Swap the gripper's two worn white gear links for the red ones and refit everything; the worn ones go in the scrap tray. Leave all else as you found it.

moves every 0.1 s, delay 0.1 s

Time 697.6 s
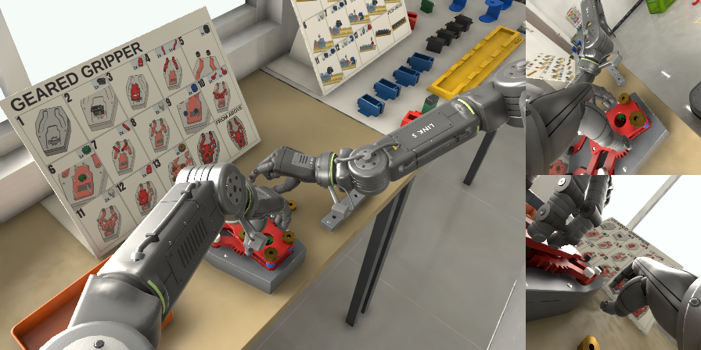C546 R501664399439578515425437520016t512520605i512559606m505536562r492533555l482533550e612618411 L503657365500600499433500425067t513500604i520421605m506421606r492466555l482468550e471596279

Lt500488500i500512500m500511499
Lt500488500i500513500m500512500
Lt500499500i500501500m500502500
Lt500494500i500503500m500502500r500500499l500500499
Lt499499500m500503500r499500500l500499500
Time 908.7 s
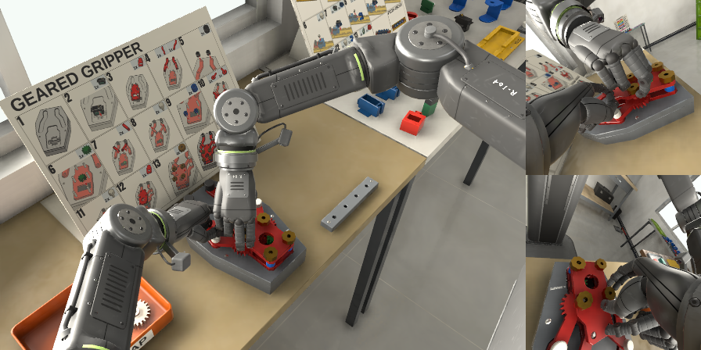C546 R495658366500600500503500400021t513523605i520556606m505557606r492533556l482532550e562596401 L481663366533594510461523411000t528435579i524407601m505466554r492469549l481469546e469613271

Rt500501500i500498500m500499500
R501500500501502500500t501507498i500495498m500496498r500500499
R501500500501504500500t501515495i499492497m500493497r500500498l501501498
R501500500500509500500t502521493i498489496m500490496r500500497
R501501500500516500500t502518494i498491497e508496505
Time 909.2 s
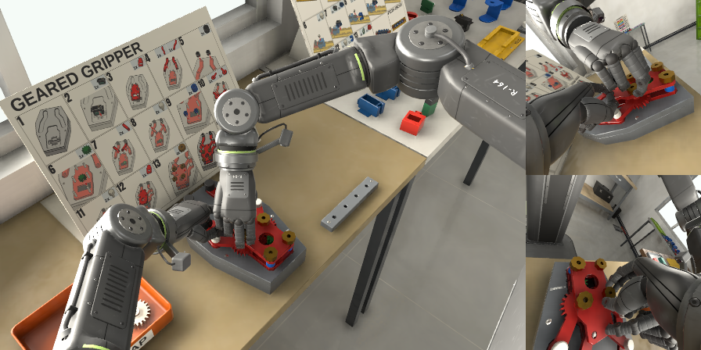C546 R495657366500600500500500400011t513528603i520551605m505552604r492533554l482533549e563596401 L481663366533594510461523411000t528435579i524407601m505466554r492469549l481469546e469613271

R501501499500534500500r500500497l501500498
R501501499500553500500e529478513
R502501499500567500500r500500498l500500498
R502501498499569501500r499500498l500500498e519444497
R503499497498551502500i498489497r499500498
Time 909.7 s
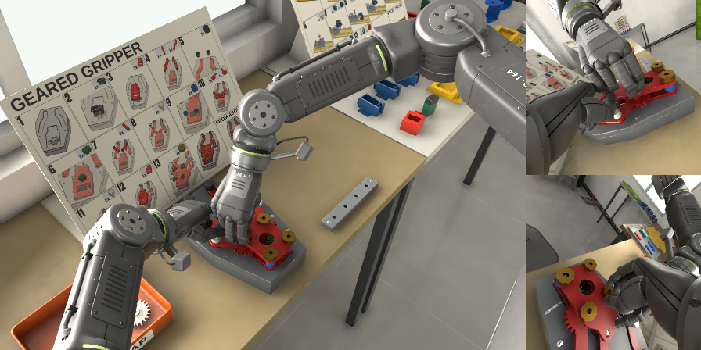C546 R494658366501600503436503423006t509531603i520552605m505546603r492533550l482533546e572585404 L481663366533594509461523411000t528435579i525407601m505466554r492469549l481469546e469613271

R503499497497529502500m500498499r500501498l500501498
Rt506511497i498491498m500499500
R503499497t506506499i498493499m500500501r500501499l500501498
Rt506503500i499495499m500501501r499501499
Rt506502500i499495499
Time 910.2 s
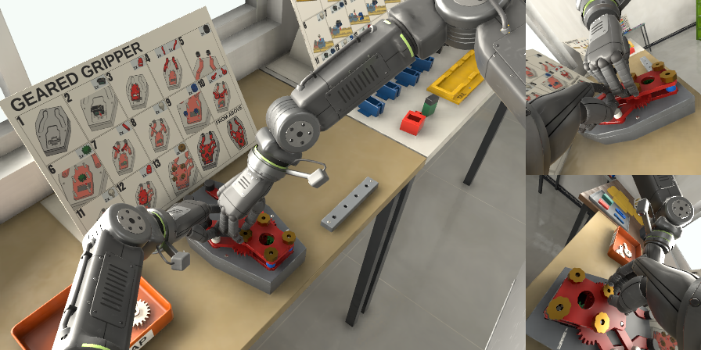C546 R494658367500600500419500442003t507533602i520551606m505546603r492534548l481535543e573576402 L481663366533594510461523411000t528435579i524407601m505466554r492469549l481469546e469613271

Rt506502501i499496499m500501501r500501500l501500501
Rt506500500i499497498m500502500r500501501
Rt505499500i499500499m501504500r500500503l501499503
Rt504495500i500504499m501507500r500499505l501498505
Rt503493501i500505500m501508501r500499505l501498505
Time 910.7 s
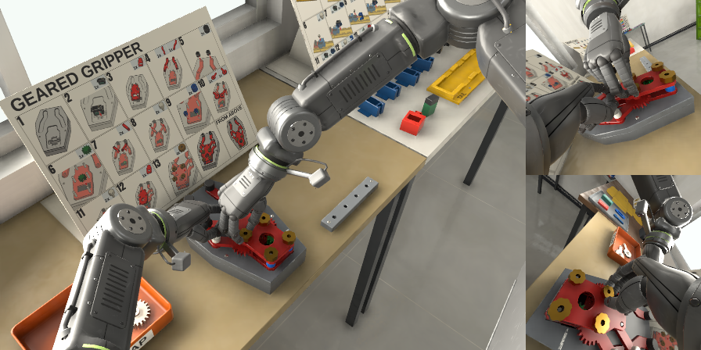C546 R495658366500600500419500442014t510526604i520554606m505551605r492535550l482534545e573576402 L481663366533594510461523411000t528435579i524407601m505466554r492469549l481469546e469613271

Rt502494500i500504500r500499504
Rt501497500m500503500l500500502
Rr500500502
hold
hold
hold
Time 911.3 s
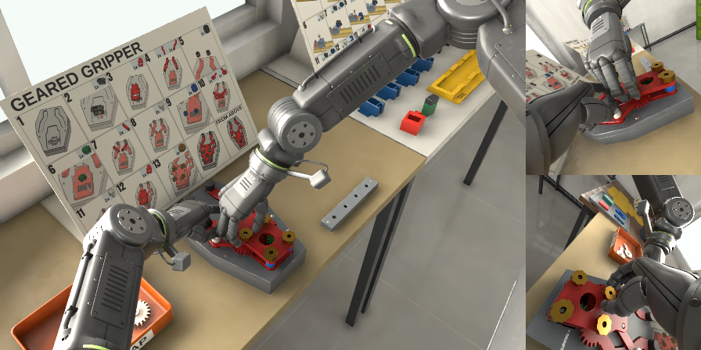C546 R495658366500600500419500442026t513520605i520559605m505558605r492534556l482533550e573576402 L481663366533594510461523411000t528435579i524407601m505466554r492469549l481469546e469613271

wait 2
Re501505502
R501499499500498500500
R501499500500496500500
R501498500500493500500
R501499500500484500500
R500499500501464500500
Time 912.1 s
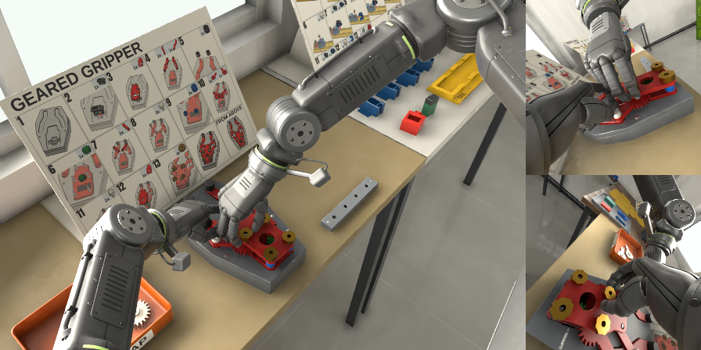C546 R495658366500600500422500437026t513520605i520559605m505558605r492534556l482533550e574580404 L481663366533594510461523411000t528435579i524407601m505466554r492469549l481469546e469613271

R501500500501444500500e482550502
R501500500500429500500
R501500499498430500500e457531481
R501499498498450500500
hold
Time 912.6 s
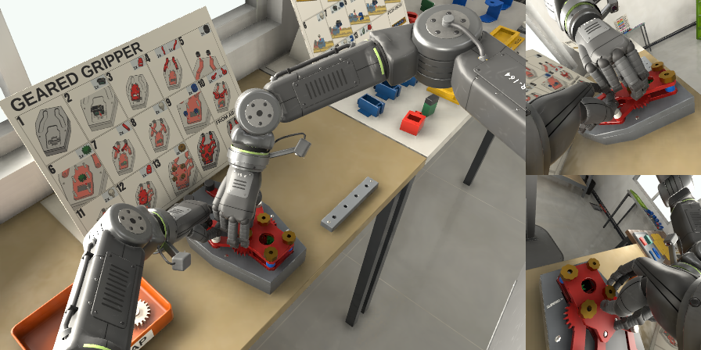C546 R495658366500600500494500400026t513520605i520559605m505558605r492534556l482533550e564596402 L481663366533594510461523411000t528435579i524407601m505466554r492469549l481469546e469613271

hold
hold
hold
hold
hold
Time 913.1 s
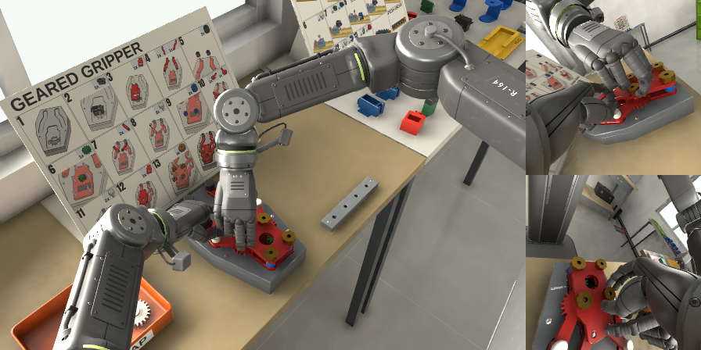C546 R495657366500600500503500400026t513520605i520559605m505558605r492534556l482533550e562596401 L481663366533594510461523411000t528435579i524407601m505466554r492469549l481469546e469613271

hold
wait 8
R501497500t500499500i500501500m500501500 L501498500
R501495500 L501495500
R501490500 L501491500
R501487499 L501487499
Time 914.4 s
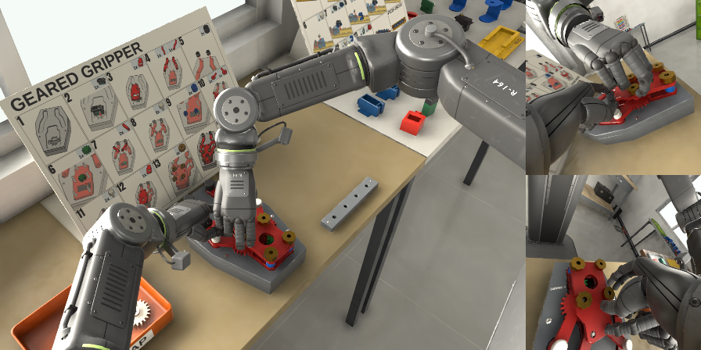C546 R495656366500600500503500400027t513519605i520560605m505559605r492534556l482533550e562595401 L481662366533594509461523411000t528435579i524408602m505466554r492469549l481469546e469612271

R501484499 L501484499
R501484499 L501484499
R501488499 L501488499
hold
hold
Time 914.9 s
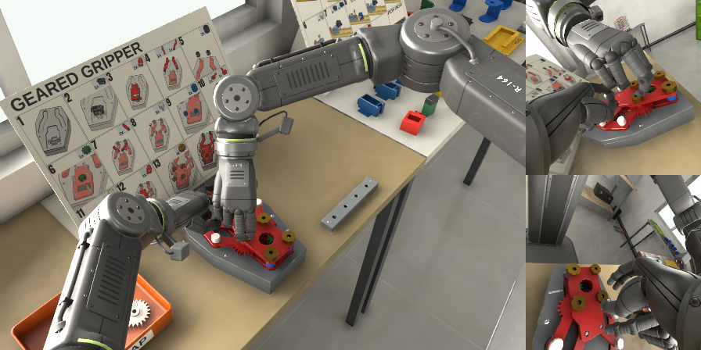C546 R495651366500600500503500400028t513519605i520560605m505559605r492534556l482533550e563593401 L481657366533594509461522411000t528435579i524408602m505466554r492469549l481469546e468610270

hold
hold
R507497506500505500500e507495504
R514494515500511500500 L501498500
R525490527500521500500 L501493500
R534487538500529500500 L500486498500500502500
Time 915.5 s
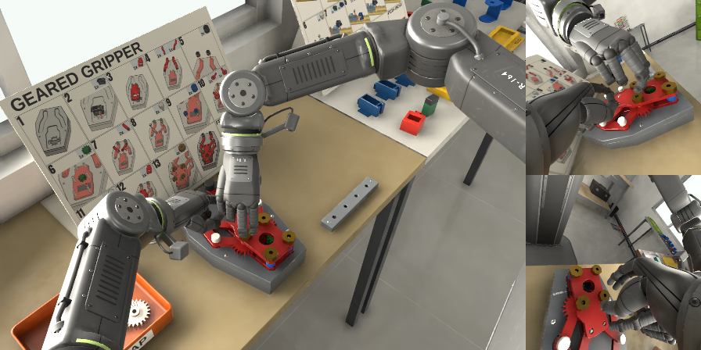C546 R499649371500600500489500401028t513519605i520560605m505559605r492534556l482533550e569591404 L481656366533594509461522411000t528435579i524408602m505466554r492469549l481469546e468609270

R542486545500535500500e569490524 L496479489499500505500
R545485549499538500500e574488519 L492475479498500509500
R547487550499539500500 L487477470497500510500
R547488551499540500500e551496508 L484480464497500511500e494474471
R546491550500539499500e572501502 L481483458497500511500e495476465
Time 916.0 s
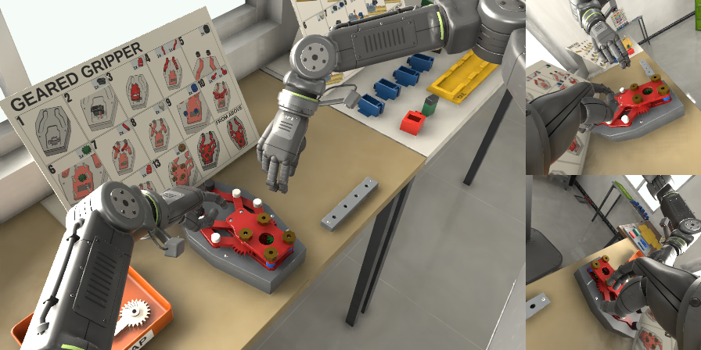C546 R515645390500600500444500417028t513519605i520560605m505559605r492534556l482533550e599587412 L477649358523597507459516410000t528435579i524408602m505466554r492469549l481469546e466601262

R544492548500537499500e566504498 L479484454497500513500e498476461
R538494539500531500500e555507495 L478486451496500513500e499479457
R528495530500524500500 L478488451496500513500
R517497517500514500500 L481491458497500511500
L485493468497500508500
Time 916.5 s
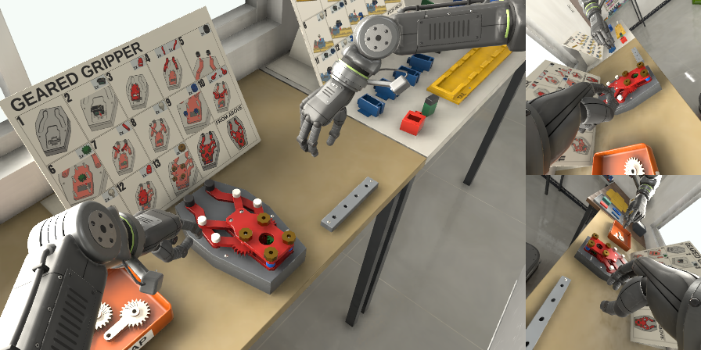C546 R529642405500600499416499446028t513519605i520560605m505559605r492534556l482533550e620589411 L468643340505600503458505409000t528435579i524408602m505466554r492469549l481469546e466593246

L491496481
R501500500 L496498490
hold
hold
hold
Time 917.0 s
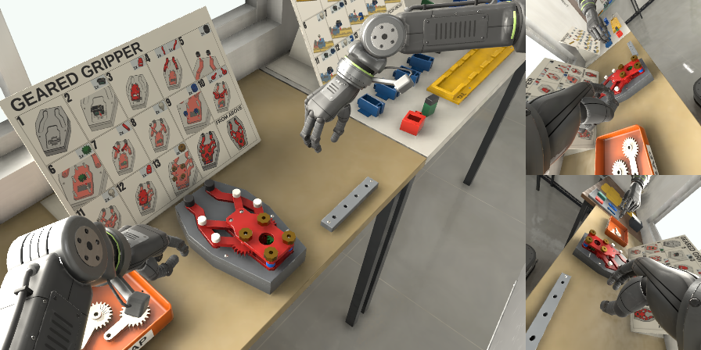C546 R529643406500600500415500448028t513519605i520560605m505559605r492534556l482533550e621589410 L466643335502600501458501409000t528435579i524408602m505466554r492469549l481469546e466592242

hold
hold
hold
hold
hold
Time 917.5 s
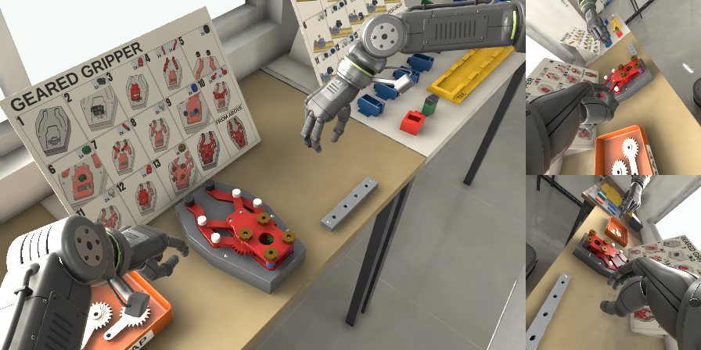C546 R529643406500600500415500448028t513519605i520560605m505559605r492534556l482533550e621589410 L466643335502600501458501409000t528435579i524408602m505466554r492469549l481469546e466592242

hold
hold
hold
hold
hold
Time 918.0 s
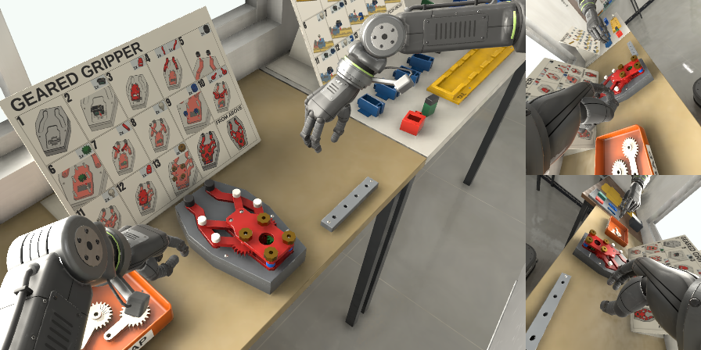C546 R529643406500600500415500448028t513519605i520560605m505559605r492534556l482533550e621589410 L466643335502600501458501409000t528435579i524408602m505466554r492469549l481469546e466592242

done
